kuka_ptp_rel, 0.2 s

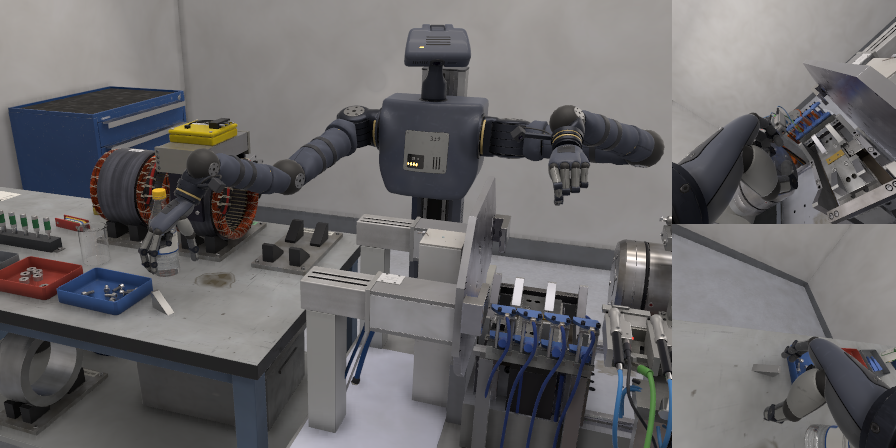R joints 72 15 2 40 -5 -78 21, 765 -412 102, 2 8 -100, 83 -55 -2, 81, tips 15 0 125, 23 96 126, 6 98 125, -10 41 66, -22 38 59. L joints 98 80 -77 121 58 -66 43, 545 368 249, 38 12 -92, -92 2 -39, 13, tips 18 -27 106, 17 -67 108, 6 -43 74, -10 -40 66, -22 -40 59. Torso joints 576. Camera 1824 358 668, -88 -32 -36, -34 94 0

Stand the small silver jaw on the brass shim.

R: PTP_REL {A1 0.28, A2 -0.36, A3 -1.87, A4 -1.27, A5 -1.52, A6 1.95, A7 -0.84}
R: GRIP(62.9)
R: SET_thumb({thumb_x 0.1, thumb_y 4.5, thumb_z -0.2})
R: SET_index({index_x 0.0, index_y -6.0, index_z -0.1})
R: SET_middle({middle_x 0.0, middle_y -8.3, middle_z 0.0})
L: GRIP(13.0)
